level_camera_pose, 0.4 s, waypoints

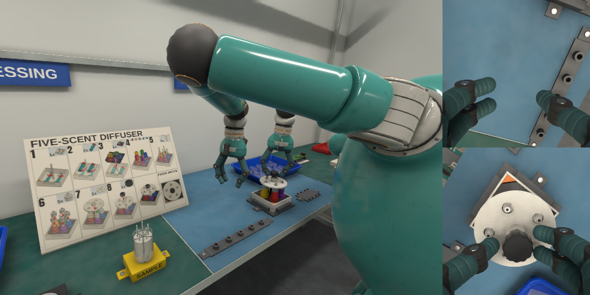R 212 305 743, -5 100 0, -98 -5 19, 33, tips 0 -25 145, 12 24 146, -12 24 146. L 46 305 651, 0 100 1, 81 0 -59, 39, tips 0 29 145, 12 -28 146, -12 -28 146. Base. Camera 436, 1 28 96, 100 -5 0
R553576436495600500402495519033t500500500i500500500m500500500 L512576413500600501581500441039t500500500i500500500m500500500 B500500500

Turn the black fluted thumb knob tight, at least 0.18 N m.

R553576436496600497412495453025t500504500i500496500m500496500 L512576413500600501581501441039
